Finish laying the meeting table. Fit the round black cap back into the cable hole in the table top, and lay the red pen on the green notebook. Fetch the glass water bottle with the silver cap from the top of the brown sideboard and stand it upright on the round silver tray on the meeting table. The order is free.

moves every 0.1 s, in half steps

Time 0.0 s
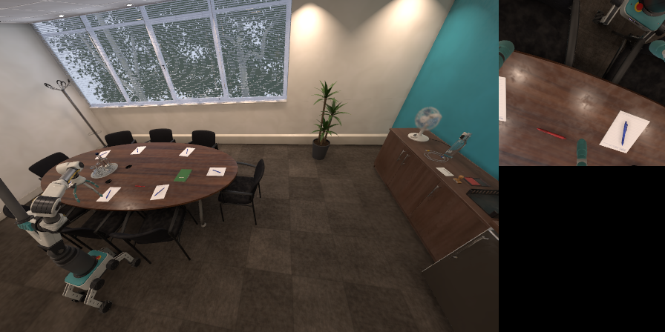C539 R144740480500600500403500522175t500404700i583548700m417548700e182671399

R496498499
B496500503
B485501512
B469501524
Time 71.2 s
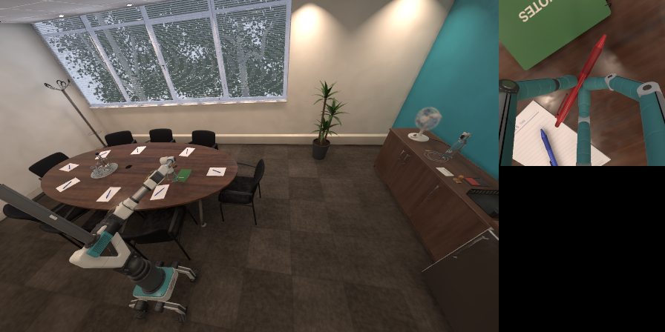C539 R261811580500600500535500406005t500487699i506505697m497505699e287718495

R504498525510512501500
R508498545516522501500
R509498562523530501500
R511498573527536503500
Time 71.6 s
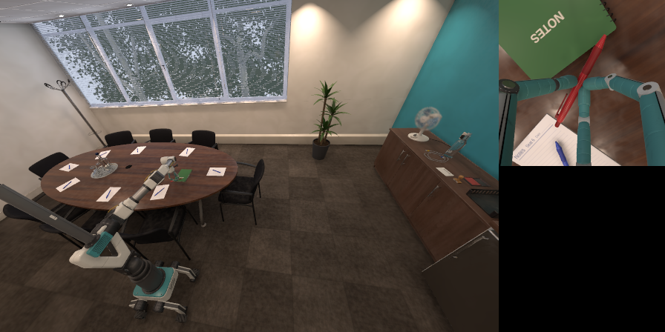C539 R262811588500600507525507403005t500487699i506505697m497505699e286719496

R511498580528538503500
R512498582528540503500
R510498582531540502500
R510498582531540502500
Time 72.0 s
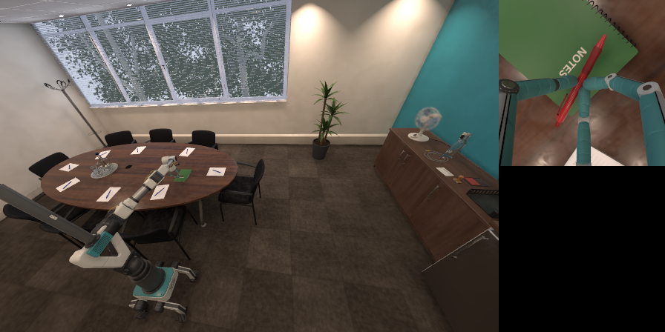C539 R264811601501598522504522402005t500487699i506505697m497505699e283721498

R511498580529538501500
R510498569525534502500
R506498557520528503500
R505498535515518501500
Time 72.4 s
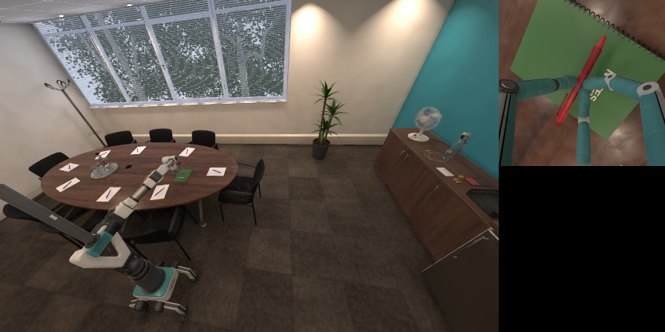C539 R265811613505594533487533407005t500487699i506505697m497505699e279723501

hold
hold
R503496499
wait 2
R503512503
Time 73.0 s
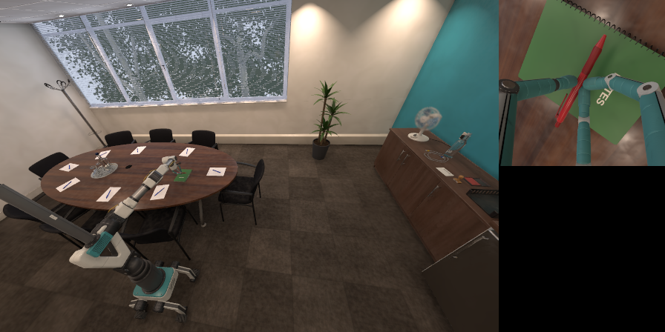C539 R266811615506593535485536408005t500487699i506505697m497505699e278723501

R503526510
R504536514
R502536513501500503500
R503528510
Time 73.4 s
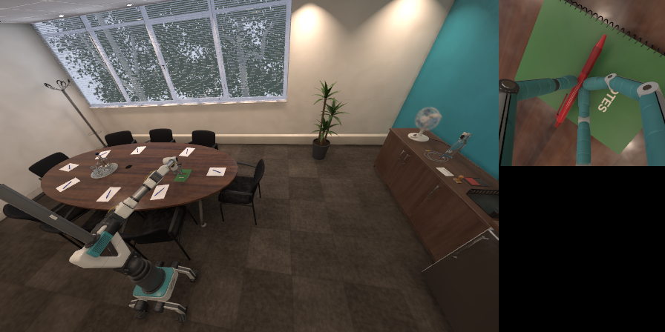C539 R266816617506593535485536408005t500487699i506505697m497505699e277727503

R504522508
hold
hold
hold
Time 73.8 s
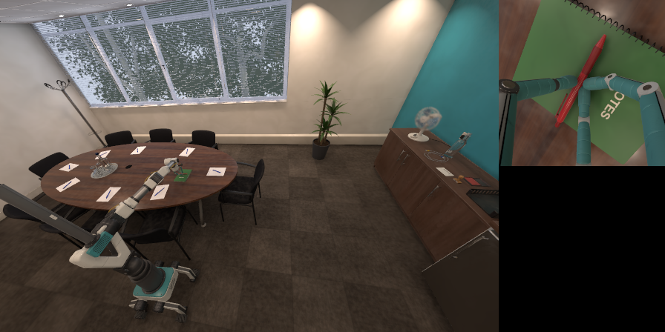C539 R266819618505593536485536408005t500487699i506505697m497505699e276730504

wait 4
R502498494
hold
R503498492
hold
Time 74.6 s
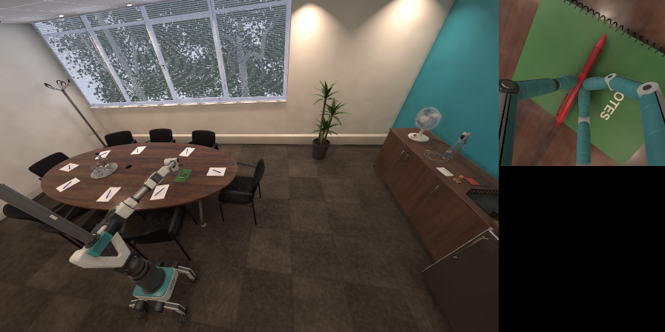C539 R266819618505593536485536408005t500487699i506505697m497505698e276730504

R502496494
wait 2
Rt500507498i494496498m507494497
R501494496t500501500i500500501m500500501
Rt500499500i501500500m499500500
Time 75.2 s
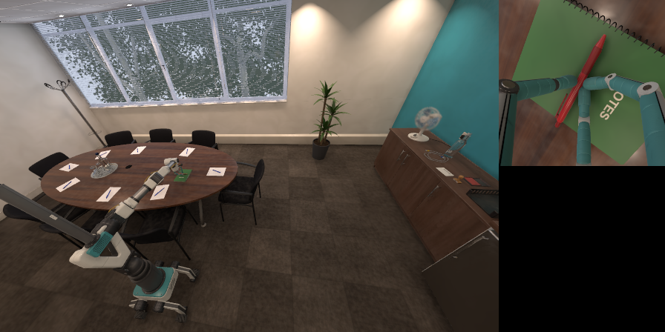C539 R266819618505593536485536408006t500486699i507505698m497506699e276729504

R501492496t500498500i501501500m499500500
R501492496t500498499i502501499m498500499
R501490496t500498499i502501499m498501499
R502490494t500492500i509504501m487506500
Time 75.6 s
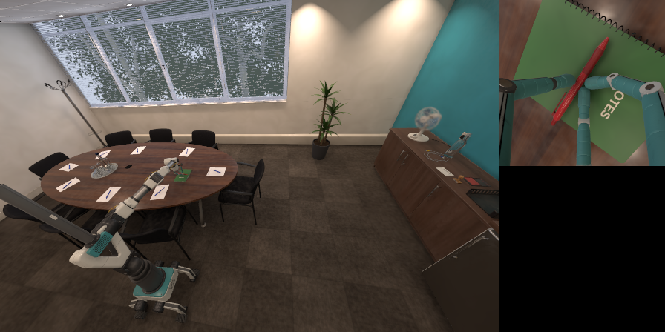C539 R266818618505593536485536408010t500484699i508506697m495506699e276729504

R502490494t500489501i512506502m483507501
Rt500492501i511506502
Ri507504501
Rm497501500
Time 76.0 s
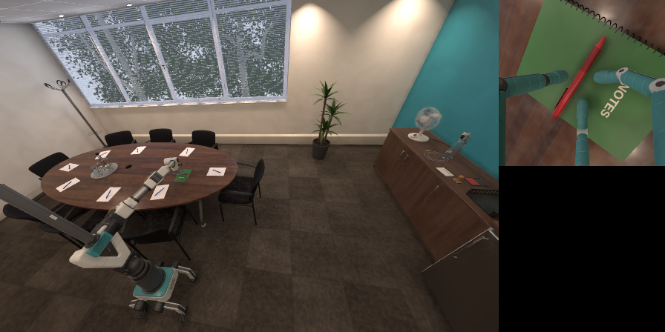C539 R266817618505593536485536408037t500474699i520512699m479513700e276729504

Rm499500500
hold
Ri501500500
R501494496t500497500i503501500m497501500
R501476490507500498500t500492500i508504500m492504500
R499452483513500498500t500486500i512507500m488507500e524468481
R491416471525500496500t500484500i515508500m486508500e544430458
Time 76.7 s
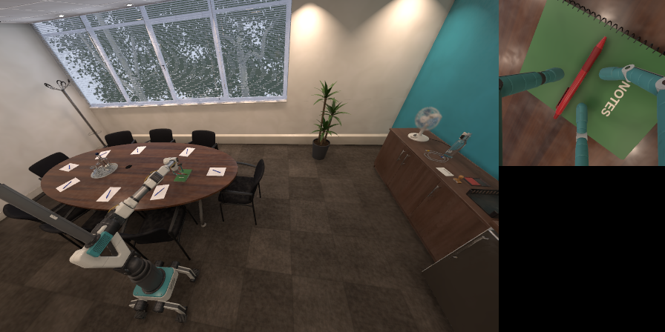C539 R266815618506592538485538409055t500466699i529517699m470517700e278726502

R478388465534500494500t500488500i511506500m489506500
R455374459540500495500
R432372458542498493500
R411382457544498494500
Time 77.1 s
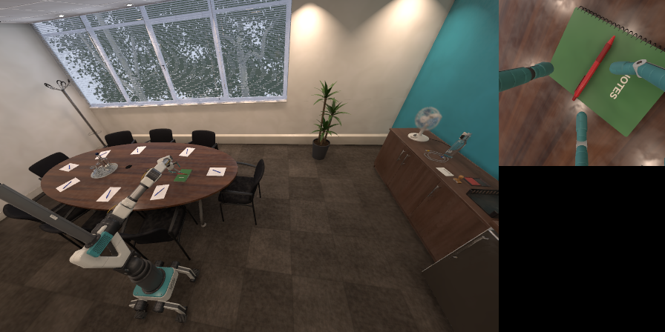C539 R262798614509584554486555418079t500454699i540523699m460523700e283708493

R396390458544498494500
R390398458544498494500e402368465
R386402457544498496500
R386406457542498495500
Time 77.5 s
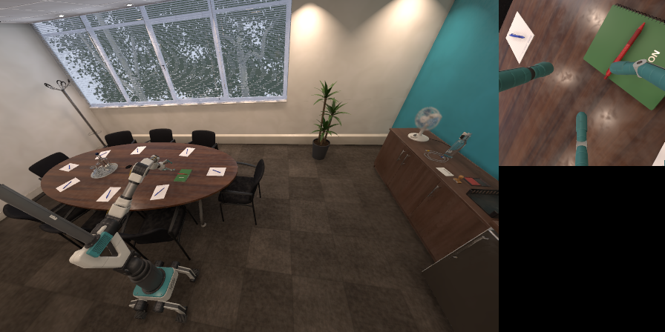C539 R249783610512570570489571431079t500454699i540523699m460523700e271685485

R385406459542498495500e396422475
R384408461542498495500
R386406463544498494500
R388402464546498495500e491502508
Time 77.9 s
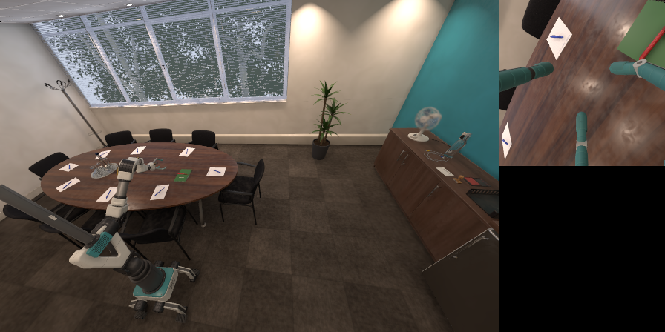C539 R229766604513551585493586450079t500454699i540523699m460523700e258674481

R389402467546498495500e518528523
R405412470541498497500e521536530
R425428477535498497500
R451452483
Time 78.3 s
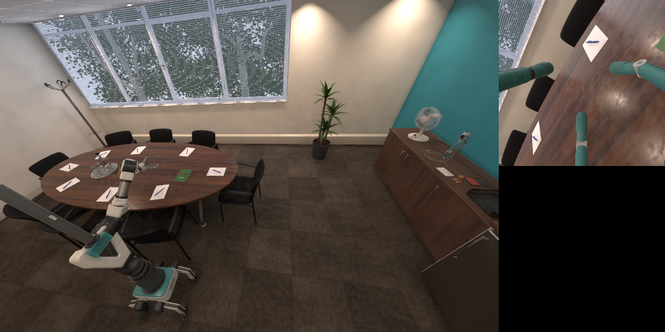C539 R215753601513533593495594467079t500454699i540523699m460523700e260676483

R474472489
hold
hold
hold
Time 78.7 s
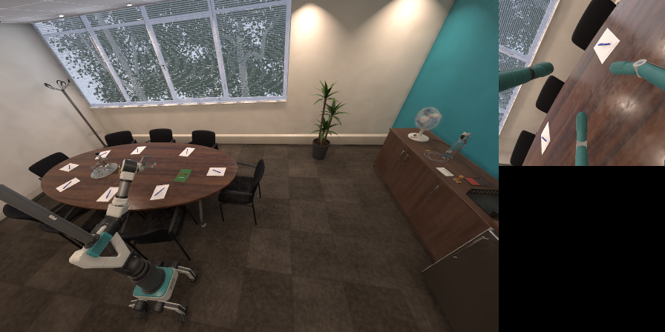C539 R211749600513527595496596474079t500454699i540523699m460523700e259677483

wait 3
R503498499
hold
hold
R503496499 B498500500
R503496499 B491500500
B481501500
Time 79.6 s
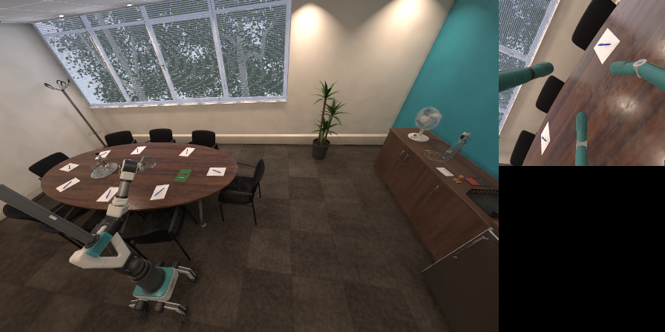C539 R211749600513526596497596474079t500454699i540523699m460523700e260677483

B469502500
B459502500
B450502500
B443502500
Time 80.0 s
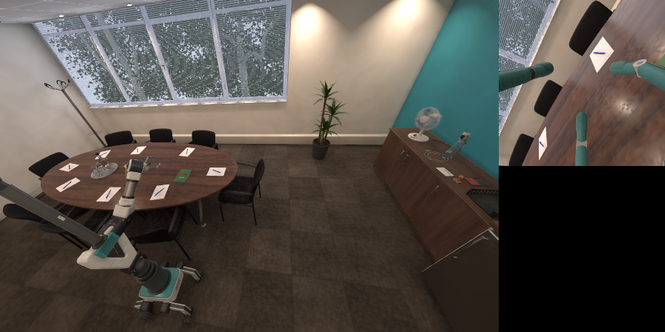C539 R224748599513526596497596474079t500454699i540523699m460523700e276677481

B437503500
B433503499
B429503499
B427503499
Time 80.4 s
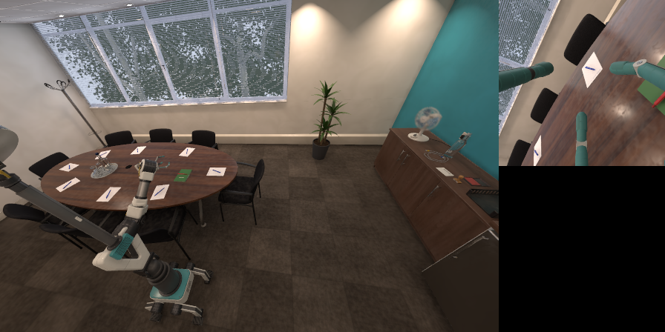C539 R254748596514526596496596474079t500454699i540523699m460523700e303677479

B427503500
B430503500
B433503500
B438503500
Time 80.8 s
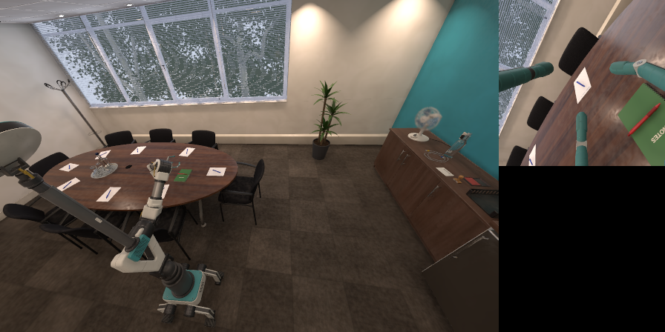C539 R283749592513526596496596474079t500454699i540523699m460523700e331677476

B444502500
B453502499
B461501499
B471501500
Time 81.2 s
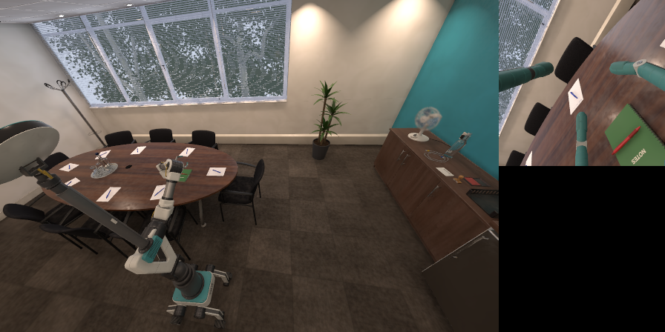C539 R304749590513526596496596474079t500454699i540523699m460523700e352677473

B482501500
B492501500
B497498498
B495494496
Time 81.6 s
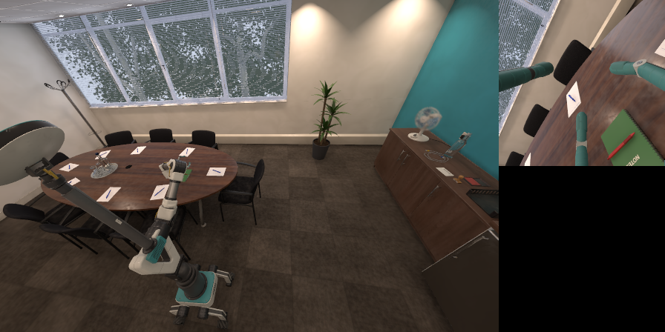C539 R309748590514526596497596474079t500454699i540523699m460523700e357677473

B490490494
B484486491
B479482488
B475478485
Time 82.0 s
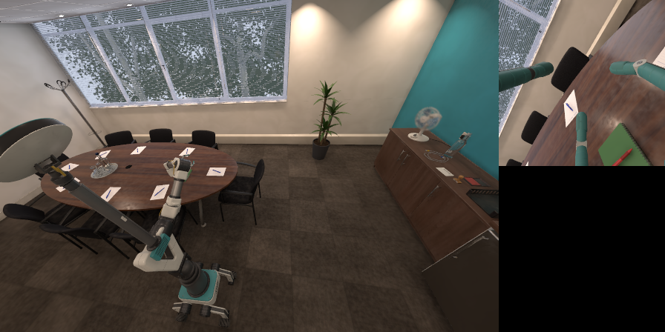C539 R321748595516526595496596474079t500454699i540523699m460523700e366677478

B471474483
B467471480
B463468478
B459465476
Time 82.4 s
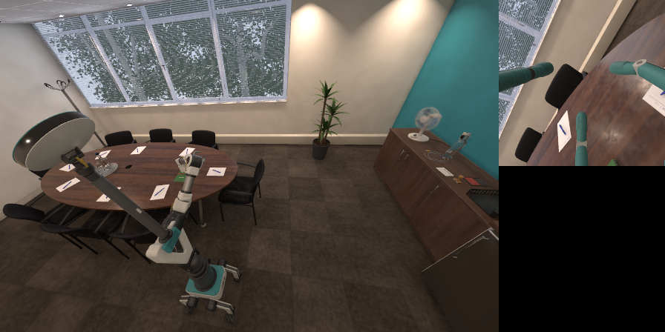C539 R348749607521526594494596474079t500454699i540523699m460523700e386677487

B456462474
B453459471
B450457470
B447455468
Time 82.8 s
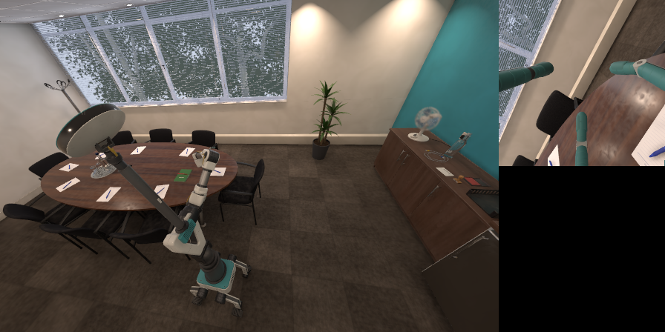C539 R388749621529526592492596475079t500454699i540523699m460523700e417677499

B445453467
B443452466
B442451466
B441450465
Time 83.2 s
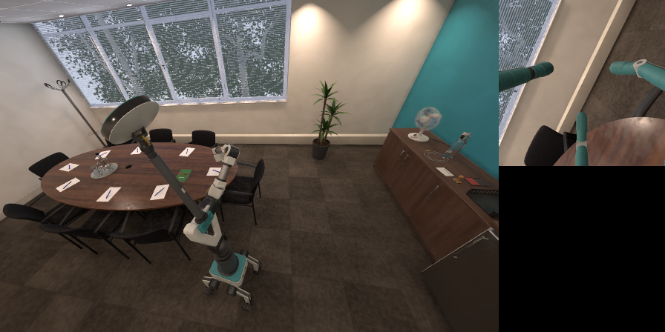C539 R437749634537526589490596476079t500454699i540523699m460523700e454677509

B440449464
B440449464
B440449464
B440449464
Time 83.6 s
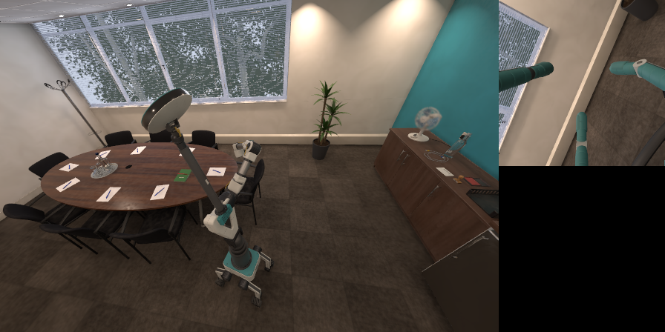C539 R491749642546526585487596477079t500454699i540523699m460523700e495677516

B441450465
B443451466
B445453467
B446454468
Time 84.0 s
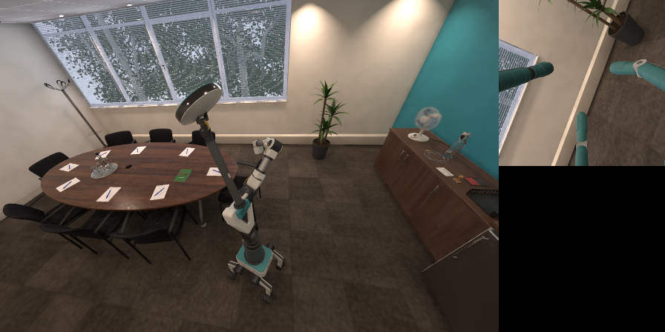C539 R538749645553526580486596478079t500454699i540523699m460523700e535677519

B448456469
B451458471
B455461473
B458464475
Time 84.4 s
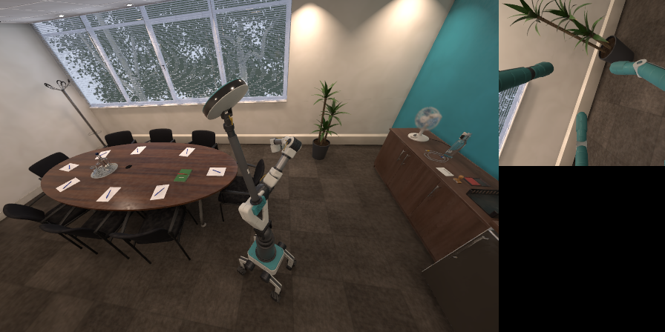C539 R589749643561526575483596479079t500454699i540523699m460523700e570677518

B461467476
B465469479
B470473481
B474476484
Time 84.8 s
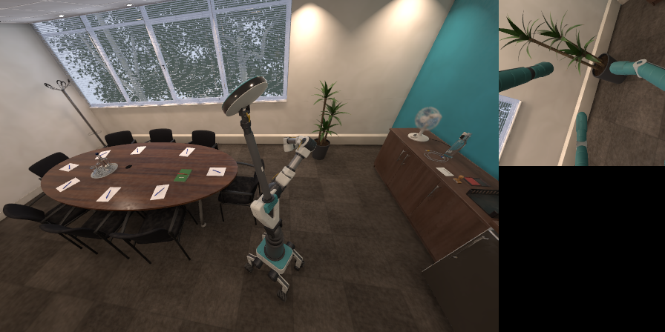C539 R622749639565526571482596481079t500454699i540523699m460523700e595677516

B478481486
B482484489
B487489492
B492492495
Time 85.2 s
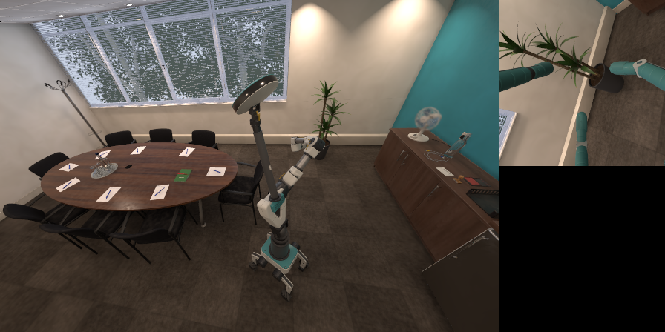C539 R639749637567526569482596481079t500454699i540523699m460523700e608677514

hold
B499497498
B499494496
B498487493
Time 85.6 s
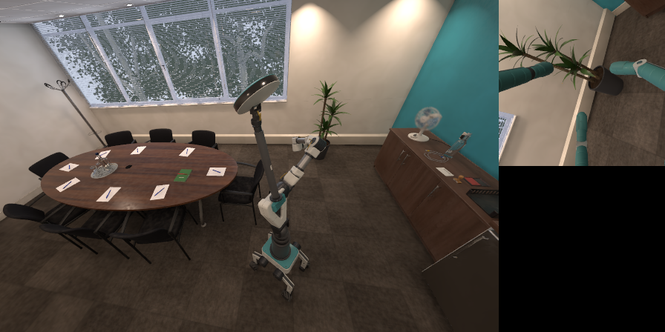C539 R642748636568526568482597481079t500454699i540523699m460523700e611677514

B498481490
B497475487
B496470483
B494465480
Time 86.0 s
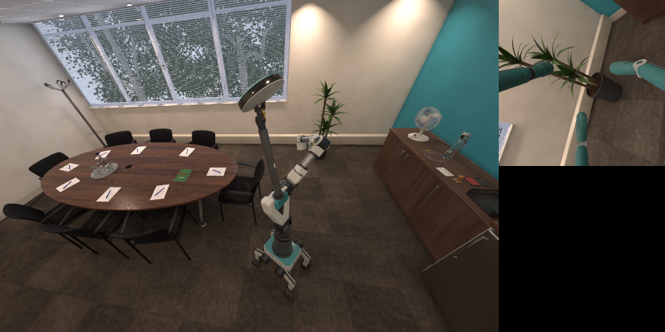C539 R657748639571526566481596482079t500454699i540523699m460523700e621677518

B494461477
B493456475
B493452472
B492447469
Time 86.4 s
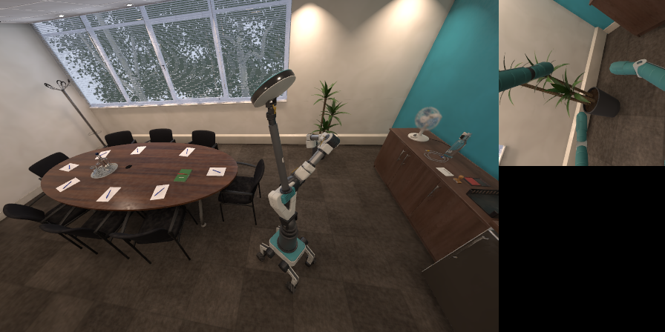C539 R685749641575526561480596483079t500454699i540523699m460523700e641677523

B491444467
B490440465
B490438464
B490435462
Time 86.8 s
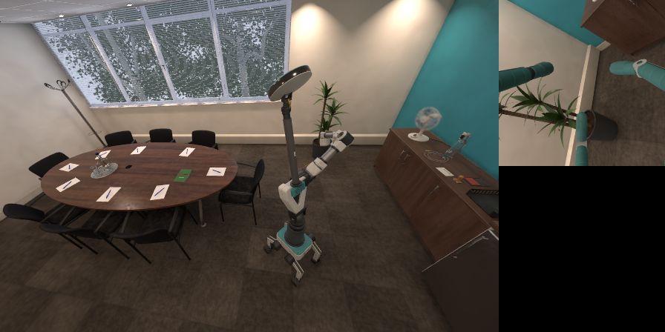C539 R725749640581526553478596485079t500454699i540523699m460523700e669677528

B489433461
B488431460
B488429459
B488429459
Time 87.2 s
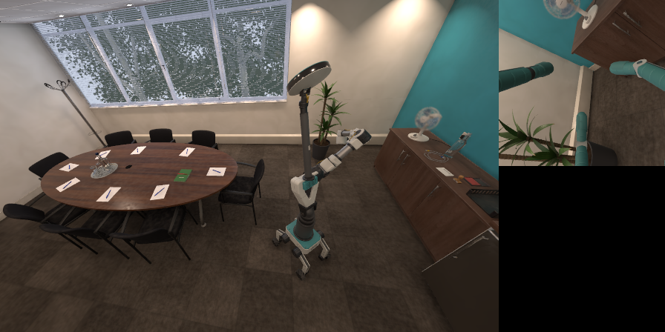C539 R764749636585526545477596488079t500454699i540523699m460523700e702677529

B488429459
B488429459
B489429459
B489431459
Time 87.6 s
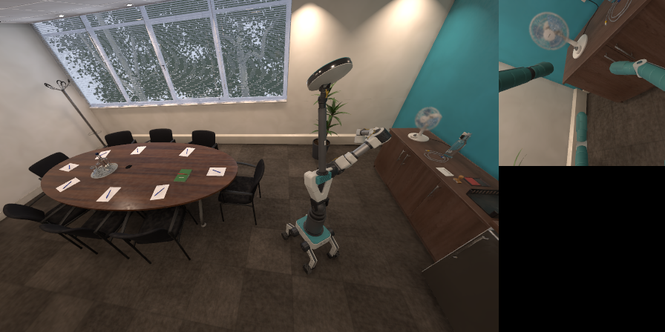C539 R810749627590526535475596490079t500454699i540523699m460523700e736677528

B489432460
B489434462
B489436463
B490440465
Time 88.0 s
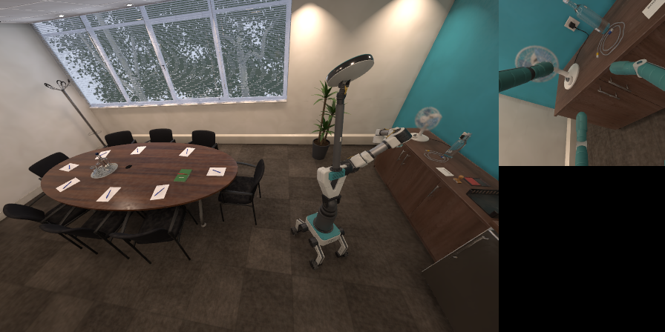C539 R858749610594526523474596494079t500454699i540523699m460523700e767677522

B491443467
B492446469
B492450471
B493454473
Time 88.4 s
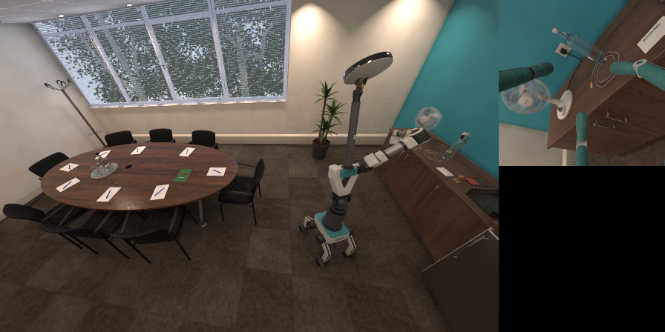C539 R891749595595526515474596496079t500454699i540523699m460523700e792677515

B494459476
B495464479
B495469482
B496474485
